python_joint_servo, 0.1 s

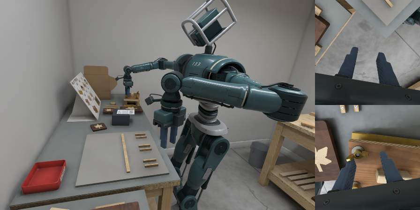R joints 77 81 -89 85 -93 80 -5, 409 -536 107, -1 -3 -100, 16 -99 3, 46. L joints 80 84 -76 118 -89 95 -26, 355 384 196, -3 1 -100, -87 -50 2, 36. Torso joints 474. Base. Camera 542 861 498, -26 -91 -32, -96 25 7
right.servo_j([1.350, 1.411, -1.548, 1.486, -1.621, 1.388, -0.080])
right.gripper.move(0.046)
left.servo_j([1.391, 1.465, -1.328, 2.065, -1.547, 1.661, -0.453])
left.gripper.move(0.036)
torso.move(0.474)
base.move(0.000, 0.000, 0.000)

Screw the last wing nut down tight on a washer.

right.servo_j([1.351, 1.372, -1.542, 1.455, -1.620, 1.394, -0.074])
left.servo_j([1.391, 1.466, -1.328, 2.067, -1.546, 1.660, -0.453])
